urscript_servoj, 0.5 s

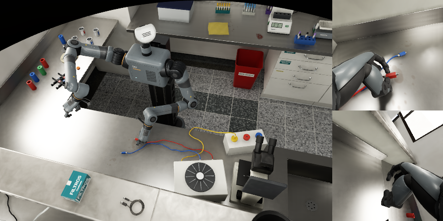R joints 116 86 -105 104 -109 86 -114, 555 -334 294, -10 -28 -96, 84 -54 7, 15, tips 17 24 108, 26 68 109, 6 44 75, -13 40 67. L joints 2 25 -38 123 1 -72 73, 494 61 31, 6 -44 -90, -96 -27 6, 3, tips 16 -31 108, 25 -56 110, 6 -45 64, -14 -43 57. Torso joints 743. Base. Camera 1136 611 1520, -52 -25 -82, -34 94 -7
servoj([2.0160, 1.4984, -1.8302, 1.8170, -1.8986, 1.4955, -1.9936]) # right
rq_move(215) # right
set_thumb([0.017, 0.024, 0.108]) # right
set_index([0.026, 0.068, 0.109]) # right
set_middle([0.006, 0.044, 0.075]) # right
set_ring([-0.013, 0.040, 0.067]) # right
servoj([0.0417, 0.4330, -0.6627, 2.1442, 0.0181, -1.2569, 1.2711]) # left
rq_move(248) # left
set_thumb([0.016, -0.031, 0.108]) # left
set_index([0.025, -0.056, 0.110]) # left
set_middle([0.006, -0.045, 0.064]) # left
set_ring([-0.014, -0.043, 0.057]) # left
set_torso([0.743])
set_base([0.000, 0.000, 0.0000])

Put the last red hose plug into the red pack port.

servoj([2.0164, 1.4982, -1.8300, 1.8182, -1.8987, 1.4966, -1.9925]) # right
rq_move(214) # right
set_thumb([0.017, 0.024, 0.107]) # right
set_middle([0.006, 0.044, 0.074]) # right
set_ring([-0.013, 0.040, 0.066]) # right
servoj([0.0676, 0.5652, -0.5502, 2.2563, 0.2290, -1.3554, 1.0988]) # left
rq_move(255) # left
set_thumb([0.018, -0.040, 0.104]) # left
set_index([0.024, -0.047, 0.104]) # left
set_base([0.000, 0.000, -0.0002])
